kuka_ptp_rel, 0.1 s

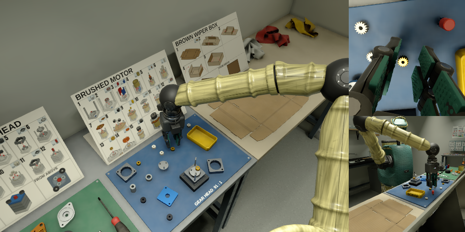R joints 139 27 43 107 -52 -64 58, 699 -108 49, 1 0 -100, -9 -100 0, 27. Torso joints 449. Camera 113 147 890, 61 -28 -74, -40 -92 1

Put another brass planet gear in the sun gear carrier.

PTP_REL {A1 -0.18, A2 -0.16, A3 -0.10, A4 0.08, A5 -0.10, A6 0.30, A7 0.14}
